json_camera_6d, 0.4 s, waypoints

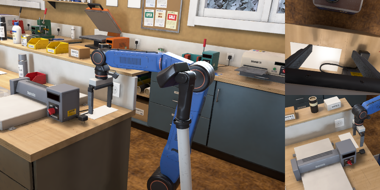R -222 69 1465, -9 94 32, -57 21 -79, 128. Camera 585, 7 -95 -30
{"arm": {"position": [-0.222, 0.069, 1.465], "rotation": [0.816, 0.249, -0.522, -0.572, 0.214, -0.792], "gripper": 0.128}}

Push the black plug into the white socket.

{"arm": {"position": [-0.269, 0.075, 1.369], "rotation": [0.669, 0.664, -0.334, -0.591, 0.202, -0.781], "gripper": 0.064}}
